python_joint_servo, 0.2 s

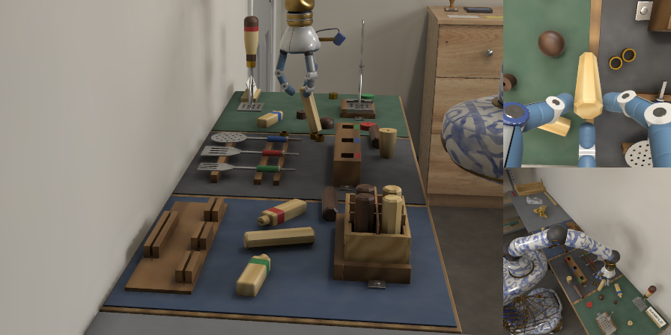R joints 43 52 13 74 -14 58 -90, 513 -335 106, -4 0 -100, 46 89 -2, 31, tips 0 -23 146, 22 13 146, -19 11 146. Torso joints 576. Base. Camera 411 1467 512, 11 -94 -32, -99 -12 0
arm.servo_j([0.758, 0.913, 0.225, 1.283, -0.239, 1.006, -1.569])
arm.gripper.move(0.031)
arm.move_thumb(0.000, -0.023, 0.146)
arm.move_index(0.022, 0.013, 0.146)
arm.move_middle(-0.019, 0.011, 0.146)
torso.move(0.576)
base.move(0.000, 0.000, 0.000)

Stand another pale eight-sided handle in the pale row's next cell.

arm.servo_j([0.761, 0.868, 0.227, 1.270, -0.235, 1.089, -1.578])
arm.gripper.move(0.028)
arm.move_thumb(0.000, -0.022, 0.146)
arm.move_index(0.020, 0.011, 0.146)
